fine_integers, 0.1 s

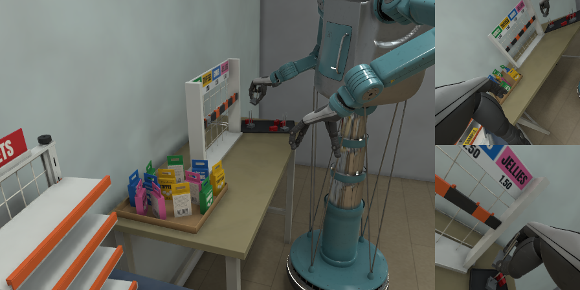R 320 -362 192, 26 -24 -94, 62 -71 35, 11, tips 16 28 124, 15 63 125, 7 45 62. L 359 441 286, 0 0 -100, -71 70 0, 96, tips 15 12 123, 21 -106 124, 4 -106 125. Base. Camera 751 1290 703, -13 -91 -40, -99 16 -4
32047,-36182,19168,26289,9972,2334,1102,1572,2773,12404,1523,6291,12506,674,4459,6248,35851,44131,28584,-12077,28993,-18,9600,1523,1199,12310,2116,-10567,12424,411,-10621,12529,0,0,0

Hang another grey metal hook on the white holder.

34003,-33697,20697,24860,11822,1991,0,1569,3812,12194,1719,5018,12104,674,4462,6239,35854,44126,28587,-12077,28994,-21,9600,1523,1199,12310,2116,-10567,12423,411,-10621,12529,-21,-3,-1
